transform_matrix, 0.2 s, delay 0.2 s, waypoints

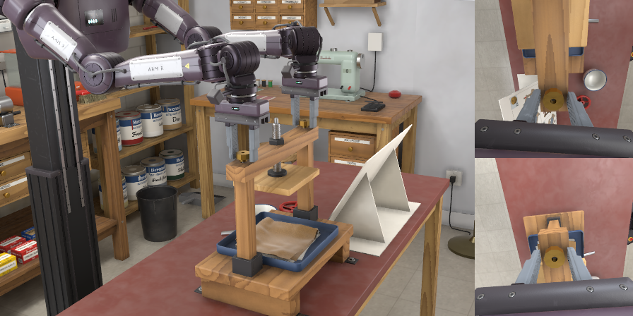R 664 -168 1092, 0 0 -100, -100 3 0, 41. L 666 145 1091, 0 0 -100, -99 14 0, 41. Base. Camera 1296 -1240 1476, -49 82 -30, 86 51 -4
right matrix: -0.029 -1.000 0.001 0.664 -1.000 0.029 -0.004 -0.168 0.004 -0.001 -1.000 1.092; gripper: 0.041
left matrix: -0.142 -0.990 -0.002 0.666 -0.990 0.142 -0.004 0.145 0.004 0.001 -1.000 1.091; gripper: 0.041
base: 0.000 0.000 0.000

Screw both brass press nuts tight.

right matrix: -0.232 -0.973 0.005 0.664 -0.973 0.232 0.001 -0.169 -0.002 -0.005 -1.000 1.091; gripper: 0.001
left matrix: -0.332 -0.943 0.001 0.666 -0.943 0.332 0.001 0.145 -0.001 -0.001 -1.000 1.091; gripper: 0.001
